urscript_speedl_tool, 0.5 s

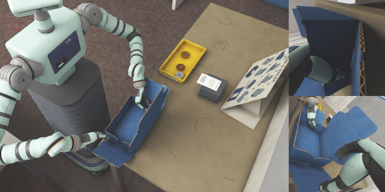R -195 992 437, 24 97 8, 86 -25 44, 63, tips 13 1 104, 18 77 105, 3 77 105. L 24 1129 700, 67 67 -33, 52 -10 85, 0, tips 13 -34 104, 17 -43 105, 2 -42 104. Base. Camera 2063, 0 83 56, 100 0 0

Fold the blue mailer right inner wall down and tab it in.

speedl(in_tool([-0.085, -0.089, 0.040, -0.48, 0.13, -0.53]), a=5) # right
rq_move(20) # right
set_thumb([0.000, -0.011, 0.000]) # right
set_index([0.000, 0.011, 0.000]) # right
set_middle([0.000, 0.011, 0.000]) # right
speedl(in_tool([0.000, 0.000, 0.000, 0.00, 0.00, 0.00]), a=5) # left
rq_move(255) # left
set_thumb([0.000, 0.000, 0.000]) # left
set_index([0.000, 0.000, 0.000]) # left
set_middle([0.000, 0.000, 0.000]) # left
set_base([0.000, 0.000, 0.000])
